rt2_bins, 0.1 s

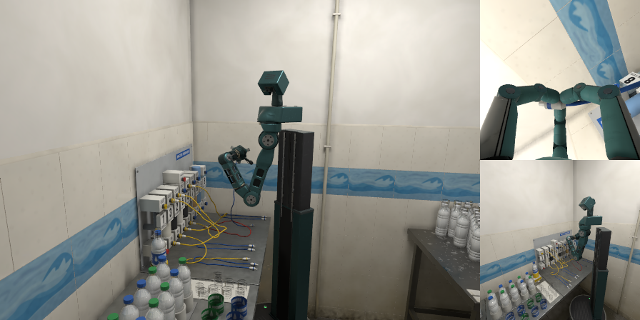R 69 -301 516, -61 -78 -16, 76 -50 -42, 9, tips 0 -9 134, 8 5 133, -17 10 138. Base. Camera 1080 1274 849, -53 -83 -20, -84 54 1

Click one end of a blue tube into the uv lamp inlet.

0 128 125 147 121 134 127 255 128 128 128 128 128 128 128 128 128 128 128 128
